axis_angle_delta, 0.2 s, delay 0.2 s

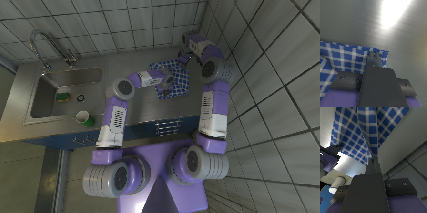R 606 -248 155, 0 0 -100, 76 -65 0, 2. L 495 -110 17, 0 0 -100, -6 100 0, 3. Camera 29 -9 885, 40 -6 -91, -15 -99 0

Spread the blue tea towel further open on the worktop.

right position: 0.0 0.0 0.0; gripper: 0.3
left position: 0.0 0.0 0.0; rotation: -0.91 0.38 -0.20 0.1; gripper: 0.3
